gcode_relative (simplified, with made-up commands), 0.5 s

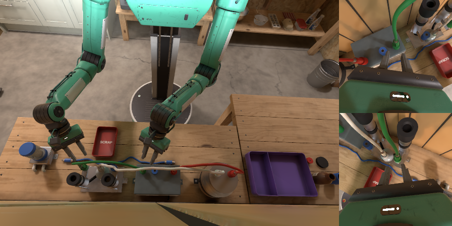R 628 -342 136, 50 29 -82, 55 -83 4, 32. L 639 -59 151, 56 -25 -79, -55 -82 -13, 32. Base. Camera 800 -24 880, -45 6 -89, -1 100 7

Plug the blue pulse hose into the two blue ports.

T1 G91 G1 X-30.2 Y8.4 Z10.4 A-10.3 B7.2 C15.0 S32.2
T2 G91 G1 X-35.0 Y23.7 Z7.1 A22.5 B3.1 C-13.4 S32.2
